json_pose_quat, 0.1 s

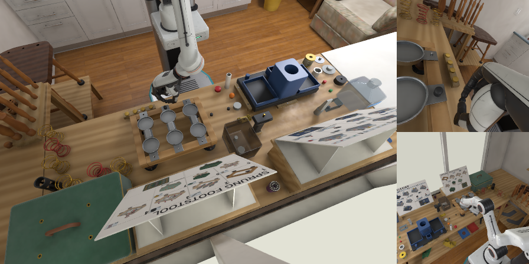R 555 -212 47, 10 -9 -99, -66 -75 0, 2, tips 24 49 154, 26 81 157, 9 62 94, -14 58 84, -30 57 76. Base. Camera 1149 -249 798, -44 15 -89, 36 93 -2
{"arm": {"position": [0.555, -0.212, 0.047], "rotation": [0.022, 0.933, -0.354, 0.064], "gripper": 0.002, "thumb": [0.024, 0.049, 0.154], "index": [0.026, 0.081, 0.157], "middle": [0.009, 0.062, 0.094], "ring": [-0.014, 0.058, 0.084], "little": [-0.030, 0.057, 0.076]}, "base": [0.000, 0.000, 0.000]}

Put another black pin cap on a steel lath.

{"arm": {"position": [0.563, -0.228, 0.090], "rotation": [0.018, 0.953, -0.294, 0.064], "gripper": 0.000, "thumb": [0.025, 0.052, 0.153], "index": [0.027, 0.078, 0.156], "middle": [0.009, 0.063, 0.092], "ring": [-0.014, 0.058, 0.083], "little": [-0.030, 0.058, 0.075]}}
